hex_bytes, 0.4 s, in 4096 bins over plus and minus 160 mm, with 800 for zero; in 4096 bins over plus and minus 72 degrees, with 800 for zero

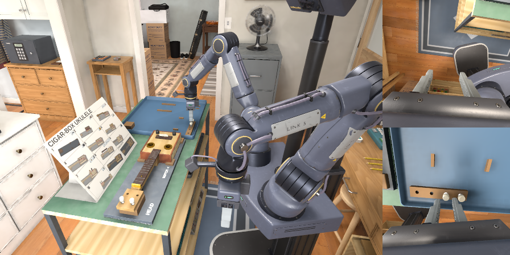R -11 683 1262, 1 100 0, 3 0 100, 26. L 78 491 423, -2 100 1, 16 -1 99, 58. Base. Camera 1606, -1 51 86, 100 2 0

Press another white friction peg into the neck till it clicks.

80B801971800803800C44800800800800800800785800800800
